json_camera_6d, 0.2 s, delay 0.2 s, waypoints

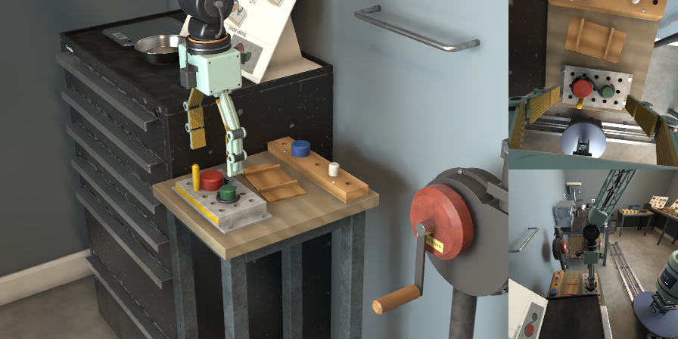R -80 -28 1784, 4 89 45, 52 37 -77, 150. Camera 858, -3 -89 -45
{"arm": {"position": [-0.080, -0.028, 1.784], "rotation": [0.854, -0.264, 0.449, 0.520, 0.367, -0.771], "gripper": 0.150}}

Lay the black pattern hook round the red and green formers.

{"arm": {"position": [-0.101, -0.072, 1.749], "rotation": [0.853, -0.255, 0.455, 0.521, 0.365, -0.772], "gripper": 0.150}}
